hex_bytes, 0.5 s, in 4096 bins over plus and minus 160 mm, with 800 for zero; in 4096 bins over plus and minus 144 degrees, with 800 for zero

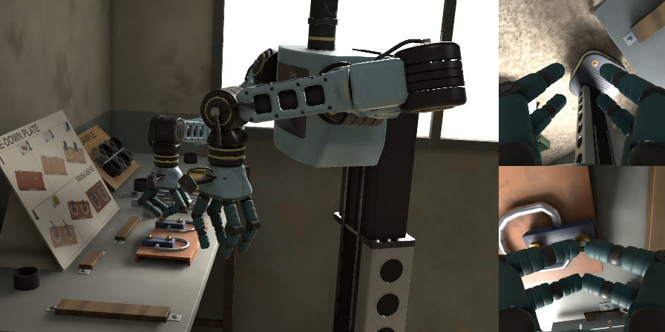R -184 510 1491, 0 100 -1, -96 0 28, 3, tips 19 -9 109, 19 10 109, -19 6 108, -19 -6 107. L -25 375 987, 1 100 -1, -70 1 72, 33, tips 19 25 131, 19 -25 131, -19 -25 131, -19 25 131. Base. Camera 546, 1 24 97, 100 -4 0

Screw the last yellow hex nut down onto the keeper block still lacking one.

80F7908048007FC976FFF8008008008008008008008008008008008008027FC801800800800B3A800800800800800800800800800800800800800800800
